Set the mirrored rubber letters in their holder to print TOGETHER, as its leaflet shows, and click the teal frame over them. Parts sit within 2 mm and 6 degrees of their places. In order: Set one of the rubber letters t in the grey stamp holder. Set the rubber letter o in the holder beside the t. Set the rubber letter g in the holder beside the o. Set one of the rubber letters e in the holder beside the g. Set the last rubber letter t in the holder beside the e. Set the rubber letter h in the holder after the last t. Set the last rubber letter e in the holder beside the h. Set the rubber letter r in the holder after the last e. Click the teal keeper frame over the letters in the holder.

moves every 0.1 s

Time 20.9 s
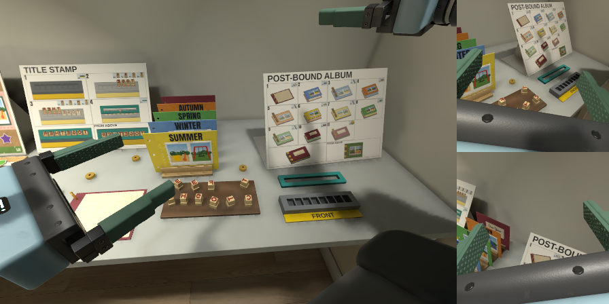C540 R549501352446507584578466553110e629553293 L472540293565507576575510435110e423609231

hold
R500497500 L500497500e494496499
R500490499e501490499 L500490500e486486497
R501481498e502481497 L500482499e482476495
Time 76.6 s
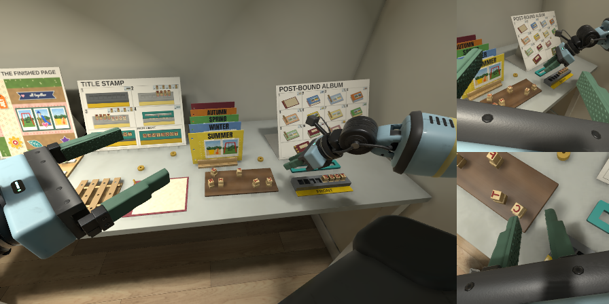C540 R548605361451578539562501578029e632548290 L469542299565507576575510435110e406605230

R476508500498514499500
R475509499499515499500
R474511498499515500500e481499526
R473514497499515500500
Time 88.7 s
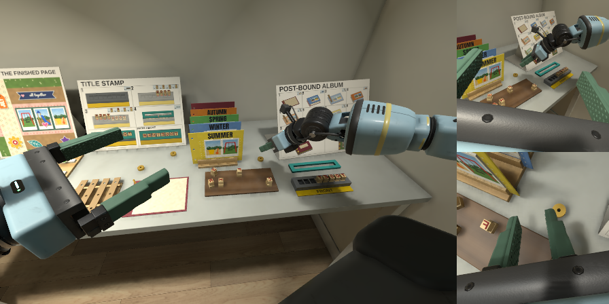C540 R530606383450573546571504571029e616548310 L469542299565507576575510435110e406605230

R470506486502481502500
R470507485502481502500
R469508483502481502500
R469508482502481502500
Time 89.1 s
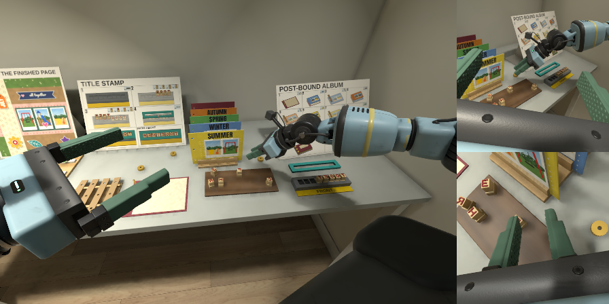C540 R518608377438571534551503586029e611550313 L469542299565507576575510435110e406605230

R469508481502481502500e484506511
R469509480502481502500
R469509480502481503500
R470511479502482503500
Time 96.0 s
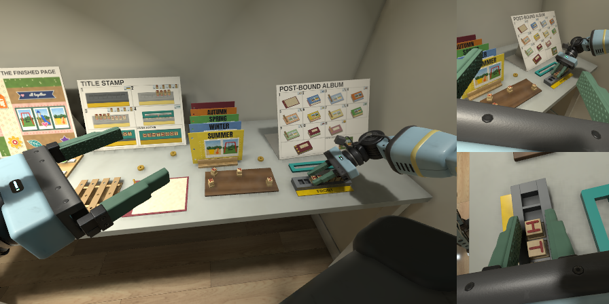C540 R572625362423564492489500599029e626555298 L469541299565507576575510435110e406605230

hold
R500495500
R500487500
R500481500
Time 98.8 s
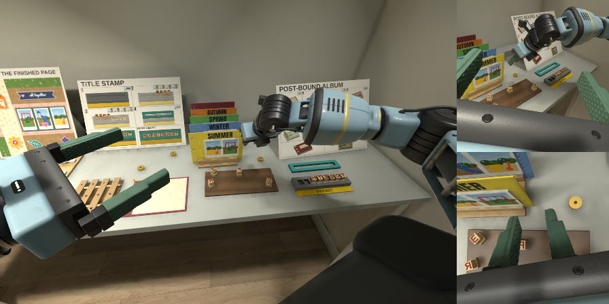C540 R516599382484581556597501526029e597551322 L469542299565507576575510435110e406605230

R475510494502520499500e461502516
R475510495503520499500
R475511494503519499500
R476513494503519499500
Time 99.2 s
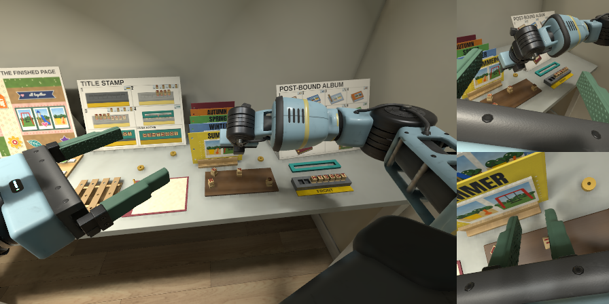C540 R506602379500579561600500500029e579552328 L469541299565507576575510435110e407605230

R477514494504519499500
R478514494505519498500
R478514493506519498500
R479513493506518498500
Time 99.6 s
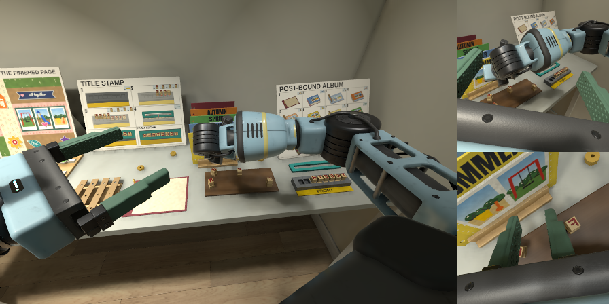C540 R495609376522574564595499469029e559557329 L469541299565507576575510435110e406605230

R480514493506518498500e453509494
R482513494506517497500e454503492
R485512494505514497500e459499491
R488509495504511498500e467499491
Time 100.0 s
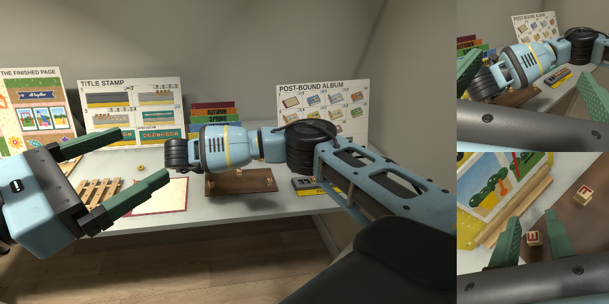C540 R488615374541567562584499446029e540560326 L469542299565507576575510435110e407605230

R491506496503508499500e475499493
R495504498502505499500e484500495
hold
hold
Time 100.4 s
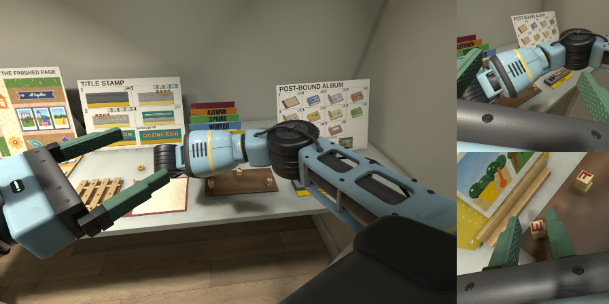C540 R485616373547564561579500439029e532560324 L469542299565507576575510435110e407605230

hold
hold
R502505502
R504510505500499500500
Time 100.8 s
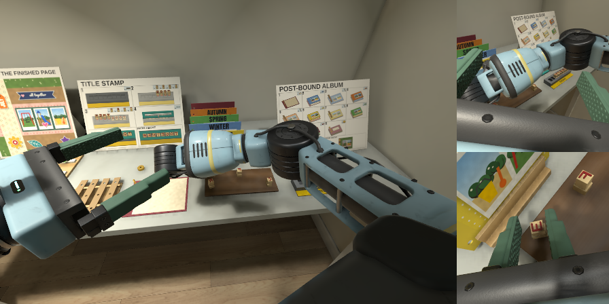C540 R485617373546564561579500439029e533560324 L469542299565507576575510435110e407605230

R505514505
R503514503
R501513501
R500509500
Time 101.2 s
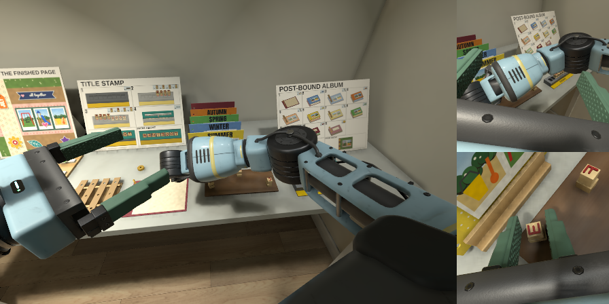C540 R487623375546564561580500440029e533563323 L469542299565507576575510435110e406605230

R500504500
R500501500
hold
R500500500500500500481
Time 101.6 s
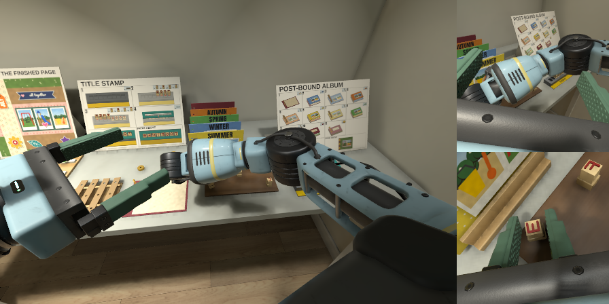C540 R487624375546564561580500440028e533564323 L469542299565507576575510435110e406605230

hold
hold
hold
R500499500
R500492500500500500493
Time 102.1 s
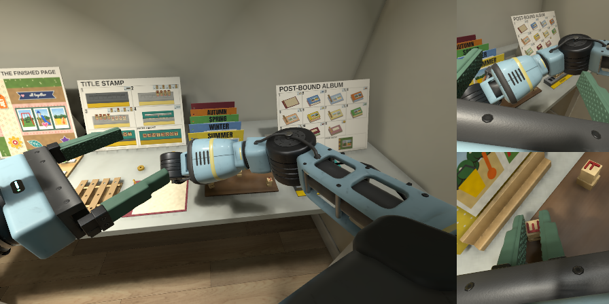C540 R487623375546564561580500440016e533564323 L469542299565507576575510435110e406605230

R500484500
R500477500500499500500
R501476501500497500500
R504479502499493501500
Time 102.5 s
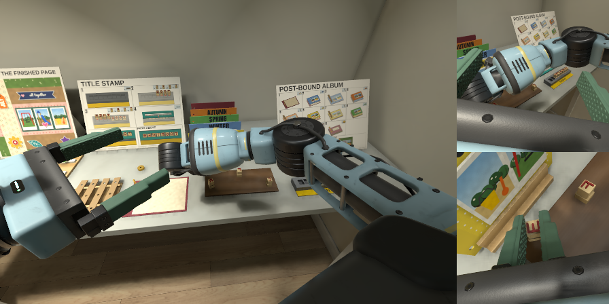C540 R487614375544564563582500443016e535559325 L469542299565507576575510435110e407605230

R508483503497489501500
R512483504496486501500
R514483504496483501500
R515483505496482501500
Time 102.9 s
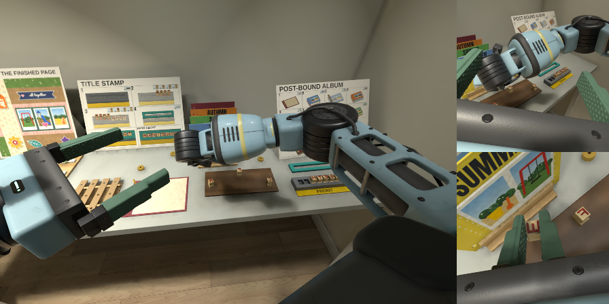C540 R492607376528569567593498463016e549553329 L469542299565507576575510435110e406605230

R517484505495482501500
R520484505495482501500
R522484505496481501500e548484498
R524484505497481501500
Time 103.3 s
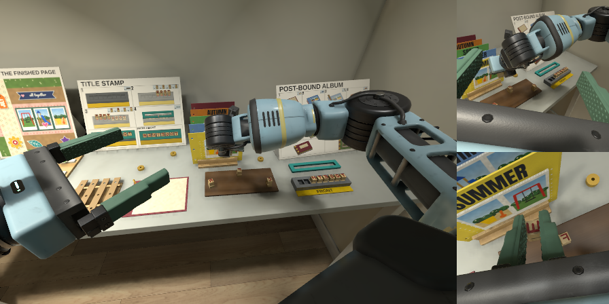C540 R501600379508573568599498490016e569546330 L469542299565507576575510435110e406605230

R526484505497481501500
R527486505497481500500
R527487505497482500500
R527488505498482501500
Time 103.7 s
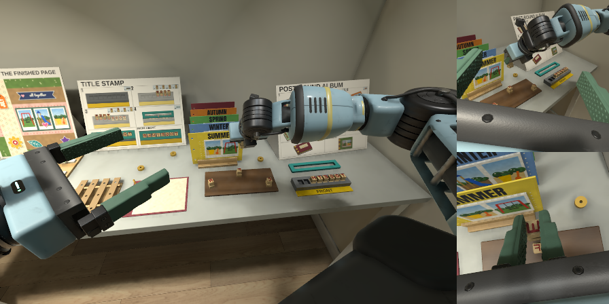C540 R512594381489576564598499518016e590543325 L469542299565507576575510435110e406605230

R528490505498481501500
R527492504499481500500
R526493502499481501500
R525496501499481501500
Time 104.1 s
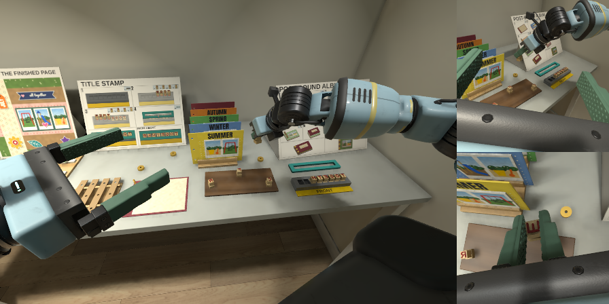C540 R524591382471577557590501545016e607543316 L469542299565507576575510435110e406605230

R525499500499481501500
R524502498500480500500
R523503497500480501500
R522505495500481501500
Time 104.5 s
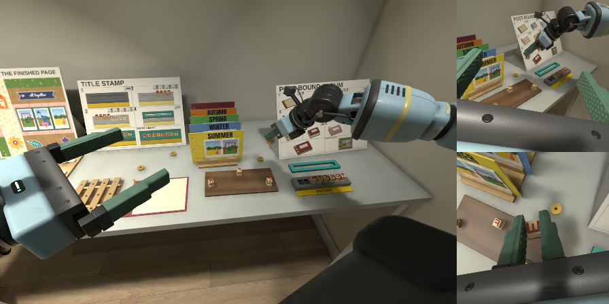C540 R533591381457577547575502566016e618545308 L469542299565507576575510435110e406605230

R521506494501482501500
R520509492501482501500
R520510490501482501500
R520512489501482502500
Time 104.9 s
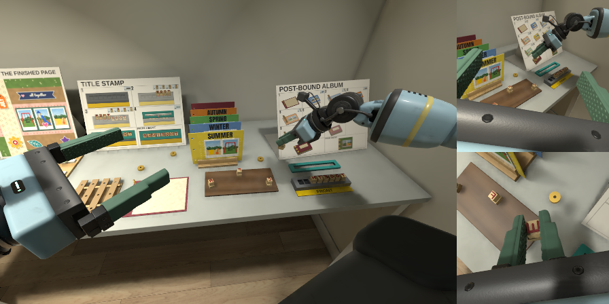C540 R543595377443575534553502585016e624547301 L469542299565507576575510435110e406605230

R519513489501482502500
R519514487502482503500
R520515486502482503500
R521518485502481504500
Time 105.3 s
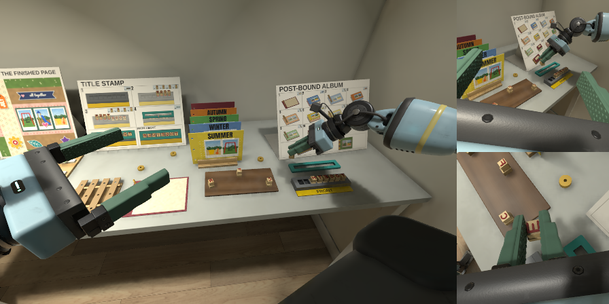C540 R551601373434572521532502595016e628548297 L469542299565507576575510435110e406605230

R522520484501481504500
R522521483501481504500
R521521484501482504500
R519519485501484504500
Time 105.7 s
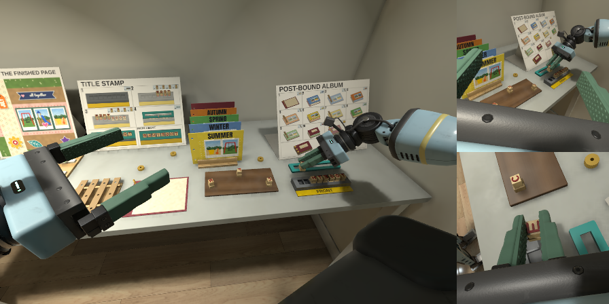C540 R561611365426567501503501600016e629549296 L469542299565507576575510435110e406605230

R516517487501487504500
R512513490501490503500
R509509493501493502500
R505505496500496501500
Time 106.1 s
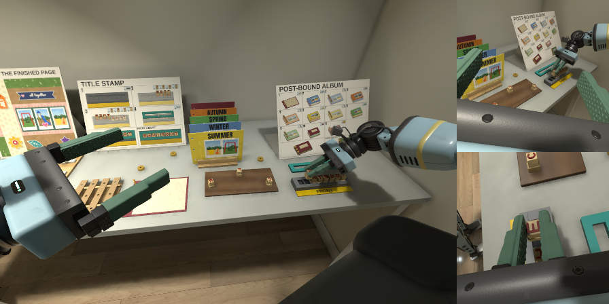C540 R566616361424564492490500599016e628551297 L469542299565507576575510435110e406605230

hold
hold
hold
R500505501501500499500
R500510501501499498500
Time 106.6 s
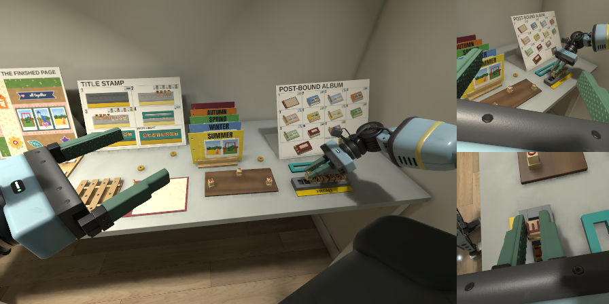C540 R567617361424564492489500599016e627551297 L469542299565507576575510435110e406605230

R500512501
R500511501
R501510500
R501510499
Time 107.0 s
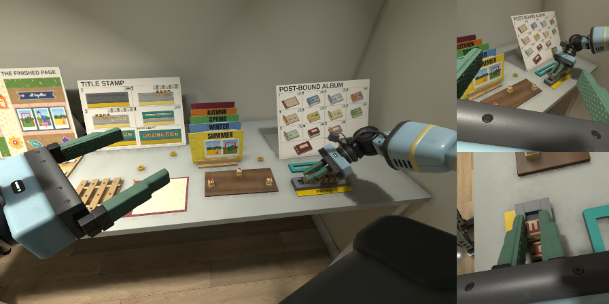C540 R567622361425565491488500599016e626552299 L469542299565507576575510435110e406605230

R500510500
R499508501
R500505500
R500502500
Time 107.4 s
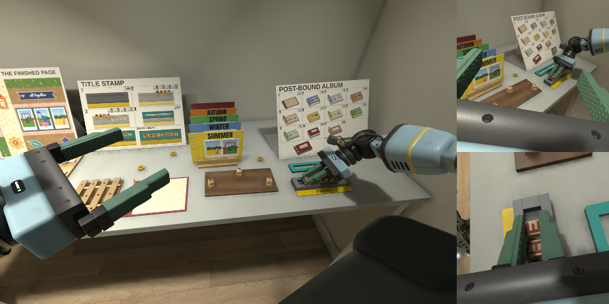C540 R567624362424565491488499599016e625553300 L469542299565507576575510435110e406605230

hold
hold
R500502500500500500513
hold
hold
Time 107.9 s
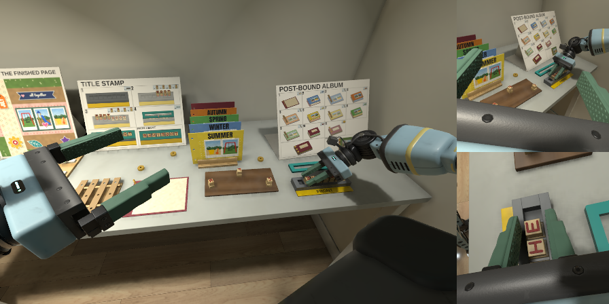C540 R567625361424565491488499599029e625554300 L469542299565507576575510435110e406605230

hold
R500496500
R500488500
R500482500
